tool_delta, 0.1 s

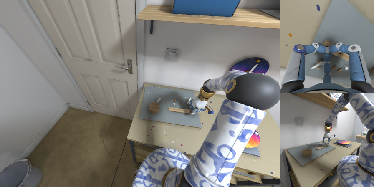R 383 648 416, 0 100 0, -99 0 16, 9, tips 0 -12 132, 11 6 132, -12 7 132. Base. Camera 685, 0 74 67, 100 0 0

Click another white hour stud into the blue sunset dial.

R514472480500500500491t500517486i477487477m523487478 B500500500
